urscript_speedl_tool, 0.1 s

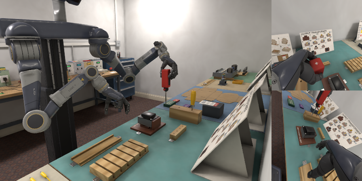R -104 336 858, -1 100 1, 99 0 13, 88, tips 15 -5 124, 24 98 125, 6 99 126, -10 41 66, -21 39 59. L 178 187 1044, -34 81 -48, -79 2 61, 36, tips 15 -18 124, 22 -70 126, 5 -69 125, -13 -68 121, -28 -66 109. Base. Camera 479, 0 25 97, 100 2 0

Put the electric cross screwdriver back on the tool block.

speedl(in_tool([0.000, 0.000, 0.000, 0.00, 0.00, 0.00]), a=5) # right
rq_move(21) # right
set_thumb([0.000, 0.000, 0.000]) # right
set_index([0.000, 0.000, 0.000]) # right
set_middle([0.000, 0.000, 0.000]) # right
set_ring([0.000, 0.000, 0.000]) # right
set_little([0.000, 0.000, 0.000]) # right
speedl(in_tool([-0.143, -0.081, -0.118, -0.15, 0.03, 0.19]), a=5) # left
rq_move(199) # left
set_thumb([0.000, 0.000, 0.000]) # left
set_index([0.000, 0.000, 0.000]) # left
set_middle([0.000, 0.000, 0.000]) # left
set_ring([0.000, 0.000, 0.000]) # left
set_little([0.000, 0.000, 0.000]) # left
set_base([0.000, 0.000, 0.00])
